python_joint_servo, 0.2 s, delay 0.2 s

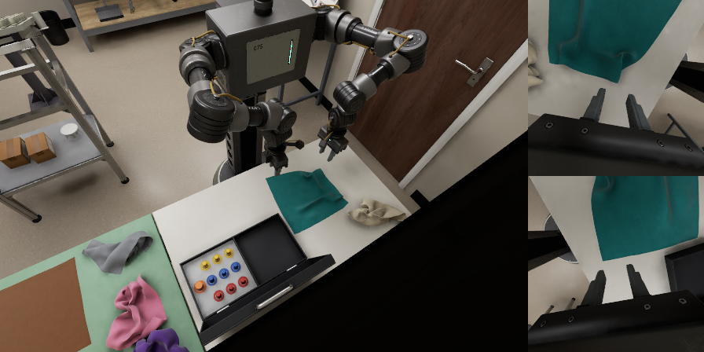R joints 105 19 -116 124 -62 0 109, 416 -135 973, 0 4 -100, 99 -12 0, 38. L joints 104 12 -114 112 -63 4 104, 452 87 971, 0 -4 -100, -99 -11 0, 38. Torso joints 790. Base. Camera 896 -499 1835, -46 30 -84, 49 87 5
right.servo_j([1.838, 0.331, -2.033, 2.169, -1.087, -0.005, 1.903])
right.gripper.move(0.038)
left.servo_j([1.807, 0.215, -1.995, 1.961, -1.103, 0.071, 1.821])
left.gripper.move(0.038)
torso.move(0.790)
base.move(0.000, 0.000, 0.000)

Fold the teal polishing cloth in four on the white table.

right.servo_j([1.665, 0.255, -2.136, 2.088, -1.043, -0.173, 1.912])
left.servo_j([1.649, 0.162, -2.089, 1.783, -1.058, -0.026, 1.716])
torso.move(0.792)
